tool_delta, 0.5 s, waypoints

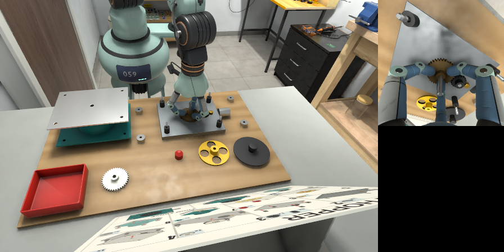R 24 437 489, 0 100 -1, 98 0 21, 26, tips 0 -21 133, 18 10 132, -18 11 133. Base. Camera 470, 3 71 71, 100 -5 0

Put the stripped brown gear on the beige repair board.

R500500500500500500483t500506500i492495500m507496500 B500500500
